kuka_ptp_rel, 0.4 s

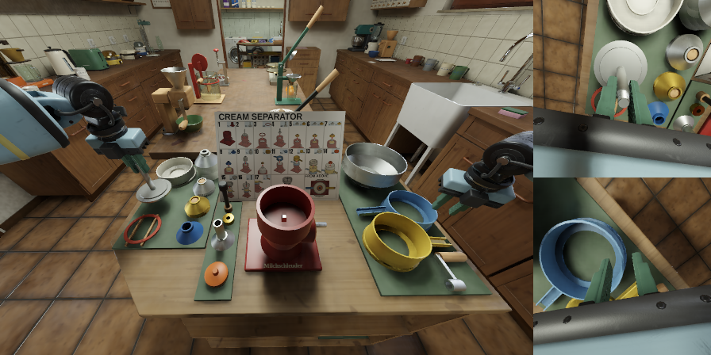R joints 127 73 -102 94 -96 79 52, 523 -502 891, 15 -10 -98, -50 -86 1, 28. L joints 129 50 -95 80 -88 87 30, 611 366 962, 13 0 -99, 1 -100 0, 16. Torso joints 379. Base. Head 0 42. Camera 208 0 1288, 74 0 -67, 0 -100 0

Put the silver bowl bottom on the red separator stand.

R: PTP_REL {A1 2.53, A2 -0.18, A3 -3.05, A4 0.04, A5 0.66, A6 -0.70, A7 0.12}
L: PTP_REL {A1 6.94, A2 -3.43, A3 0.39, A4 5.94, A5 4.20, A6 5.48, A7 9.42}
L: GRIP(0.3)
